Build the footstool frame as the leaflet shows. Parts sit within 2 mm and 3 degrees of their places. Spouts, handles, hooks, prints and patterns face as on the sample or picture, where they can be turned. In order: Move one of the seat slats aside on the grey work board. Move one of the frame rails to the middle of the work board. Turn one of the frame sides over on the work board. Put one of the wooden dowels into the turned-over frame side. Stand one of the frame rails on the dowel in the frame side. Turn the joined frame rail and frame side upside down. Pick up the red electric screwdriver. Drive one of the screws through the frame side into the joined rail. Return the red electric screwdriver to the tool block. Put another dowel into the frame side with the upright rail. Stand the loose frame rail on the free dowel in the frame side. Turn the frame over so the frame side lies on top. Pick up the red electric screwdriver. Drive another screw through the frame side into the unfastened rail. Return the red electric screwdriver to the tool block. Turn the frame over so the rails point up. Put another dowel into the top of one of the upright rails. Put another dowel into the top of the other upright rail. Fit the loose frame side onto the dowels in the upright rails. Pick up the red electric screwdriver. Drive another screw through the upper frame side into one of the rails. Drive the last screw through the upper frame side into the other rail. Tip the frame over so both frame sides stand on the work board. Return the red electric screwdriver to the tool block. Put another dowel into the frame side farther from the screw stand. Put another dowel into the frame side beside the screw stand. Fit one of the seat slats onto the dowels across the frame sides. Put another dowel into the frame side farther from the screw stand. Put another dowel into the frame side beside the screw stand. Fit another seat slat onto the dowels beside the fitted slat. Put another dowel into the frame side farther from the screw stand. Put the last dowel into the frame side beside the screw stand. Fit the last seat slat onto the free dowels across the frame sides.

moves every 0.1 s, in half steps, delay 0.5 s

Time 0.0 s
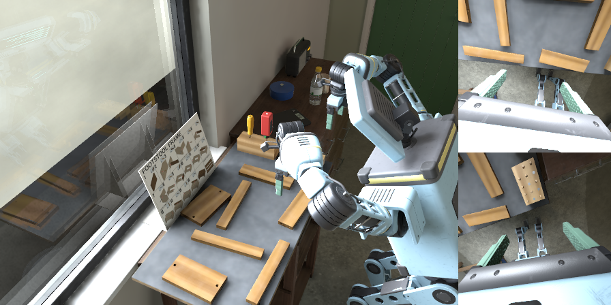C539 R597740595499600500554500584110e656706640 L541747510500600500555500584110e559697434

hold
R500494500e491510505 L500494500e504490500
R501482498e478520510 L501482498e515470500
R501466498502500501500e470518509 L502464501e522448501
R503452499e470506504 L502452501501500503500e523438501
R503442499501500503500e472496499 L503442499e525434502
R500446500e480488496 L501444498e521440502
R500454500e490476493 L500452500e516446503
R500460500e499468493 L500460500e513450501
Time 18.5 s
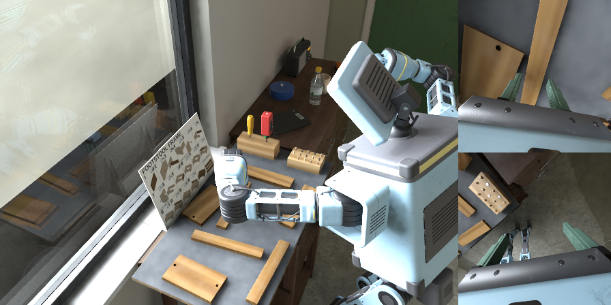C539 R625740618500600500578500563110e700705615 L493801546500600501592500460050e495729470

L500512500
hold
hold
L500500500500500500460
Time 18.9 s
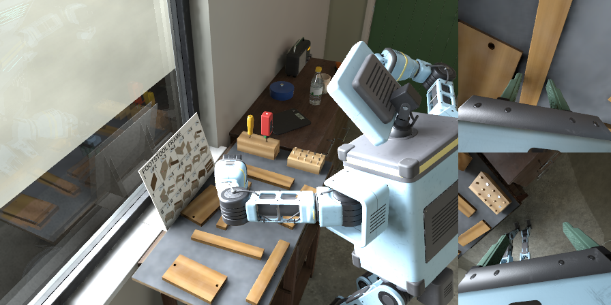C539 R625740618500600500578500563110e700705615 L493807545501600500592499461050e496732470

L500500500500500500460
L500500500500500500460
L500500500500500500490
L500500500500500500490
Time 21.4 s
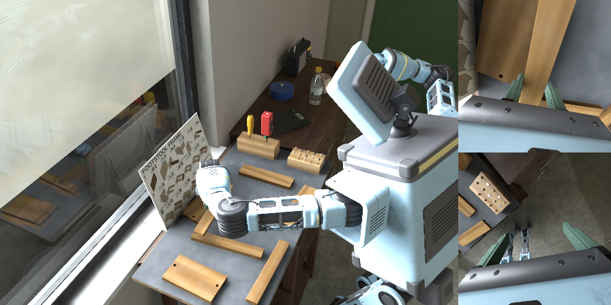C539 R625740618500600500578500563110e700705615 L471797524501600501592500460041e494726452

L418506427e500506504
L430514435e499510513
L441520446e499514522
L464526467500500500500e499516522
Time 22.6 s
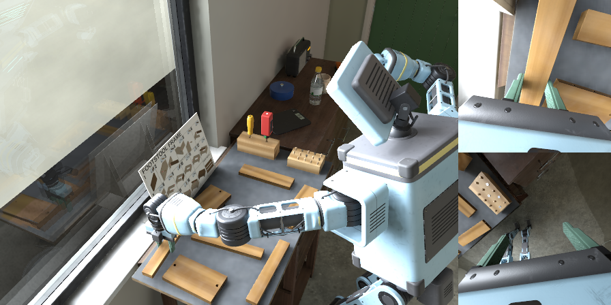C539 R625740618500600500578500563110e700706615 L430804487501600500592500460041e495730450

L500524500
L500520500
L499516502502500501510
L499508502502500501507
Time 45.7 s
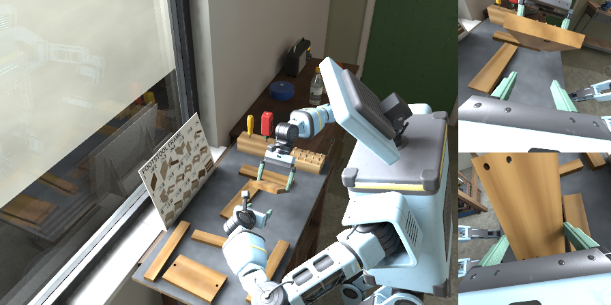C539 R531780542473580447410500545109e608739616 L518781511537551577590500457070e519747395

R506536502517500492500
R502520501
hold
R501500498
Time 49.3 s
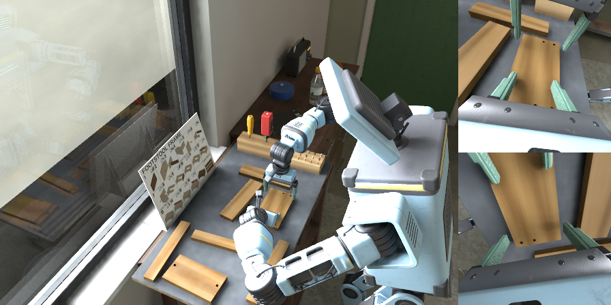C539 R539801553500600499410500544110e593734608 L528803530535559573590500457070e516755415

hold
R498500499
hold
L500516496
L500510496
R499498502 L500500496
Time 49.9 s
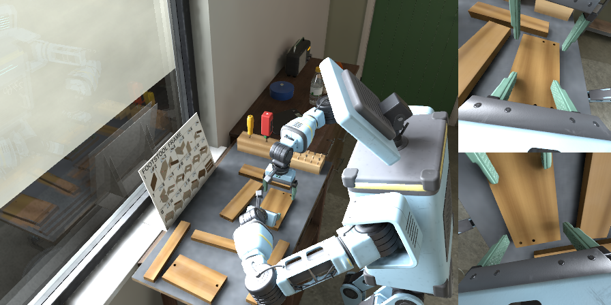C539 R539801553500600499410500544110e593734608 L528803530535559573590500457070e516755415

R502492505500504500500 L500490496
R509486510500510500500 L495478491498502506500
R519482521500520500500 L488468473496506514500
R529480532500532500460 L480462450493512521508
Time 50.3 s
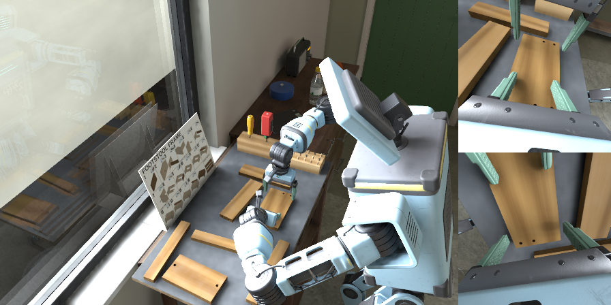C539 R539801553500600499410500544110e593734607 L528803530535559573590500457070e516755415

R539480545500544500460e548484534 L474458430491520526500e492446453
R545480552501550498460e558482538 L468456418488524532500e496440448
R548480556501554498460e563486536 L465456415488526532500e502444446
R548482556501556498460e569490537 L464458412488530532500
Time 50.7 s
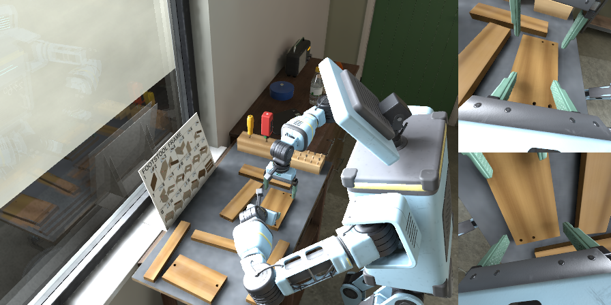C539 R540799554499600499413500549110e594734609 L528800528534562571590502456070e515753414

R549486554501554498460e569490532 L465460410486530531500
R548484556501554498470 L465458410485532530500
R550484557500554500500 L463458410484534528500
R550486557500554500500 L463460410484534528500
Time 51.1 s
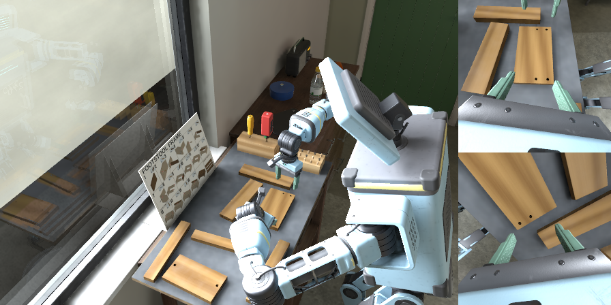C539 R549794565499600499434500575073e604730616 L522791513529573562580517443078e513743405

R548490556501554498500 L465460410484534526500
R548490556501556498500 L464458408483534525500
R548494556500556500500 L463460410481536522500e519466467
R548498556500554500500 L463460410480538522500
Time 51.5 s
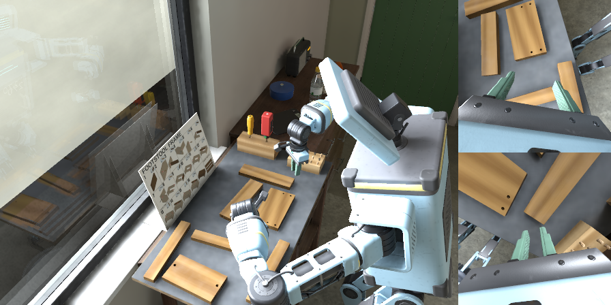C539 R559790577499600500470500595021e619728623 L514782493522585548559527424078e516732393

R540506548501546498500 L463460410479536519500
R533512540501538498500 L463458410479536517500
R520520524500522500500 L469468425483530514500
R509520510500510500500e512496498 L475476441486524511500
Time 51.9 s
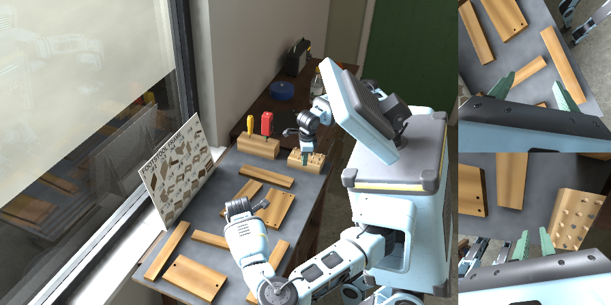C539 R570788589499600500511500599021e635726626 L506773474514594532533526409078e520726384

R501514503 L480478452488520508500
L481480454487520505500
L482484455487518505500
L483480458489516506500
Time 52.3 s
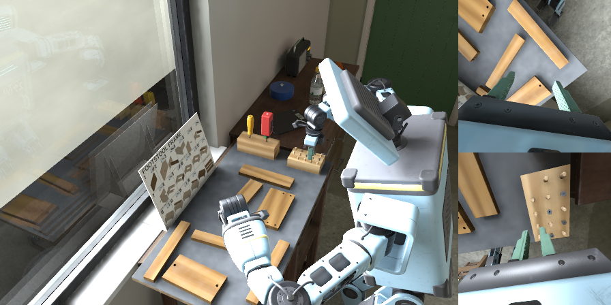C539 R578790599500600500542500591021e649726627 L499765455507599515504515401078e525720377

L488486473494510504500
L495496491497504501500
R500500500
hold
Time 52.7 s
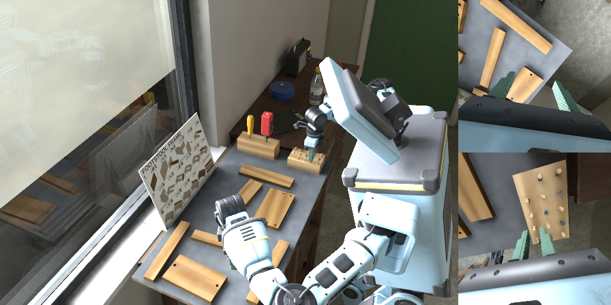C539 R578792600500600500544500590021e650725627 L494760444503600505487505401078e527718374

hold
hold
R503500499
hold
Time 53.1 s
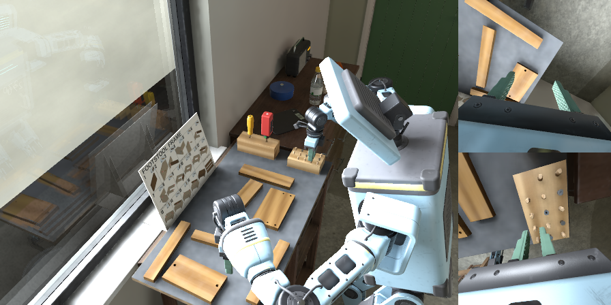C539 R578792600500600500544500590021e650725627 L492758439500600501481501402078e529717373

hold
hold
R500508500
R502516501500498500500
R502520501
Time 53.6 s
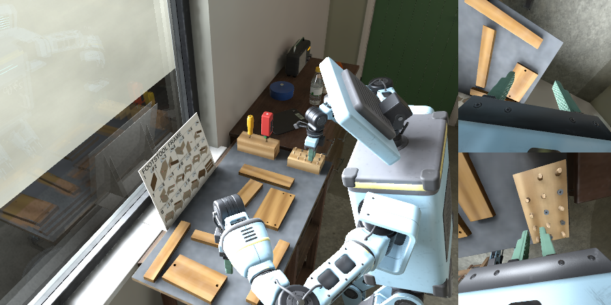C539 R579792599500600500544500590021e650725627 L492758439501600501481501402078e529717373

R502520501
R500516500
R500512500
hold
hold
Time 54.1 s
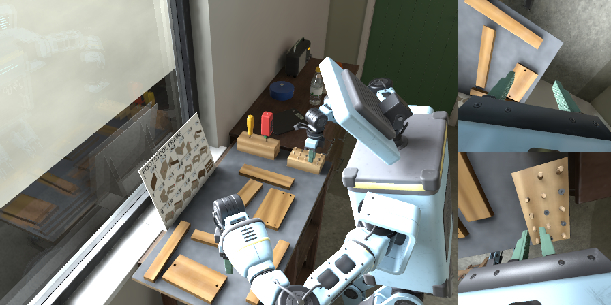C539 R579794600500600500543500590021e650726627 L492758439501600501481501402078e529717373

hold
R497500501500500500479
hold
R500500500
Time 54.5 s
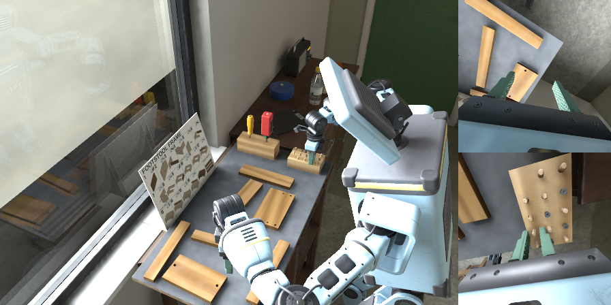C539 R579797600500600500543500590021e650727626 L492758439501600501481501402078e529717373

hold
hold
hold
hold
hold
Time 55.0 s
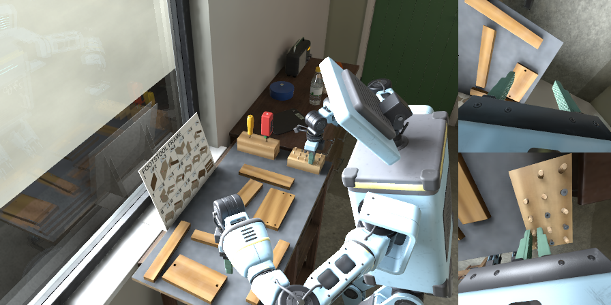C539 R579797600500600500543500590007e650727626 L492758439501600501481501402078e529717373

R500488500
R500474500
R498456499
R496446494
R483454473
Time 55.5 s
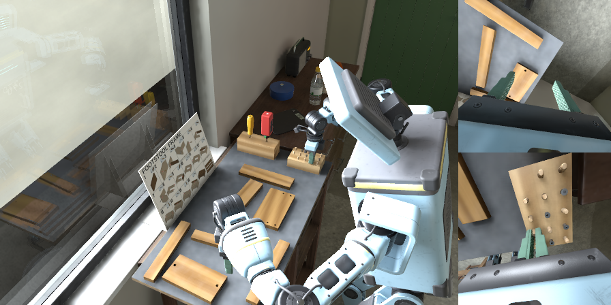C539 R579797600500600500543500590006e650727626 L492758439501600501481501402078e529717373

R470472448
R454490425e418502499
R444502412e398506493
R441512405e389514484
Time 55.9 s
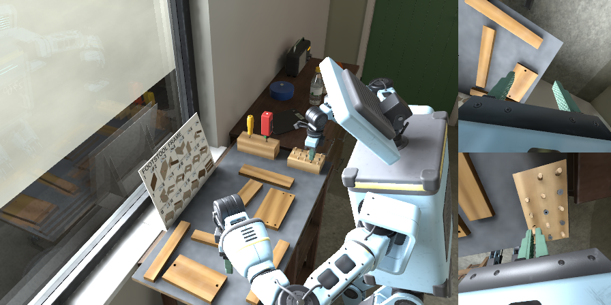C539 R579790599499600500543500590006e651726627 L492758439501600501481501402078e529717373

R441518405e390520476
R443524405e393522466
R446528409e398524460
R452534420e414526458
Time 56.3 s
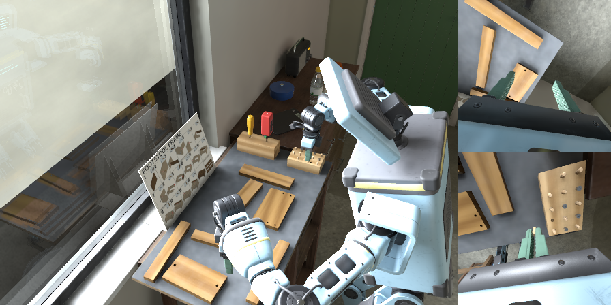C539 R571785587500600500543500590006e640725627 L492758439501600501481501402078e529717373

R463538440
R478534464
R493530486
R497514497
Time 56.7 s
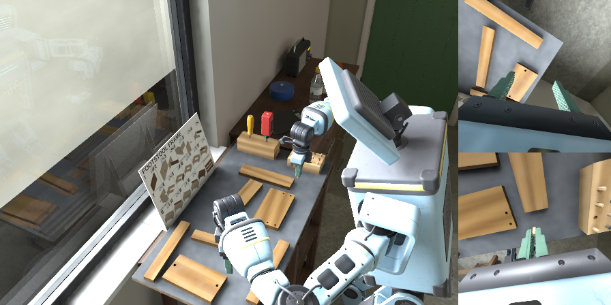C539 R558790566500600500543500590006e616729622 L492758439500600501481501402078e528717373

R500504500
hold
hold
R500500500
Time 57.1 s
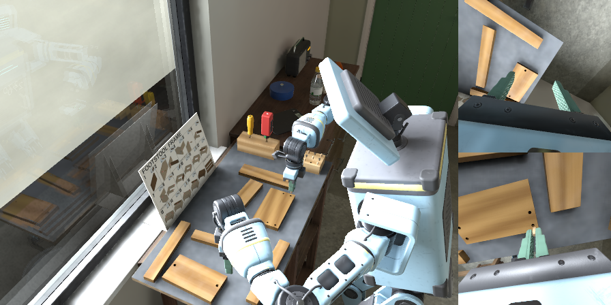C539 R552797555500600500543500590006e602734614 L492758439501600501481501402078e528718373

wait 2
R498506499
R498510499
R499512497
R498514499
R500516500
R502516501
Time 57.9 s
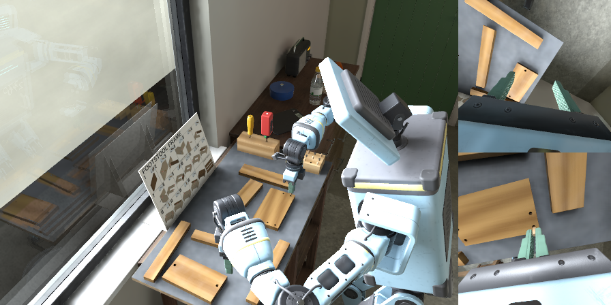C539 R552798555500600500543500590006e602735614 L492758439501600501481501402078e528718373

R500518500
R500522500
R500524500
R500526500
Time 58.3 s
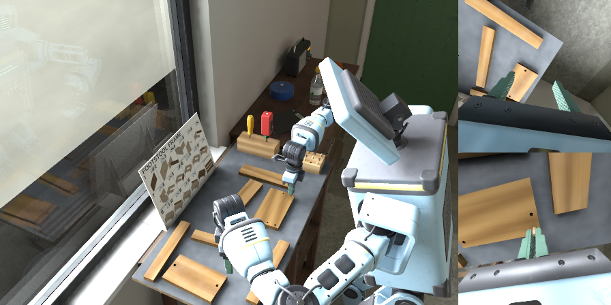C539 R551801554500600500543500590006e601737613 L492758439501600501481501402078e528718373

hold
hold
hold
hold
